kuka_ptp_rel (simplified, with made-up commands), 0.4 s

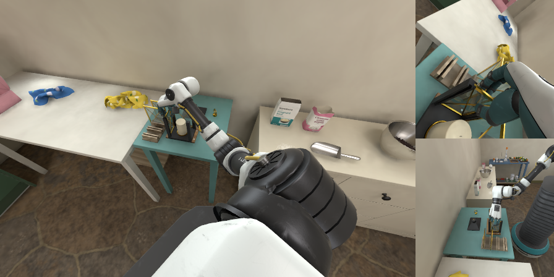R joints 28 25 90 39 -76 -32, 583 -343 135, 17 -7 -98, 85 51 11, 16, tips 15 31 124, 24 63 126, 6 61 125, -10 42 59, -22 40 54. Torso joints 398. Base. Head -47 51. Camera 49 -60 674, 42 -45 -79, -73 -69 1

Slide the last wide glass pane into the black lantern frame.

PTP_REL {A1 2.10, A2 0.71, A3 2.60, A4 -0.22, A5 -4.03, A6 3.25}
GRIP(21.3)
SET_thumb({thumb_x 0.0, thumb_y -3.0, thumb_z 0.2})
SET_index({index_x 0.0, index_y 2.6, index_z 0.4})
SET_middle({middle_x 0.0, middle_y 3.6, middle_z 0.6})
SET_ring({ring_x 0.1, ring_y -0.3, ring_z 2.9})
SET_little({little_x -0.2, little_y -0.1, little_z 1.1})
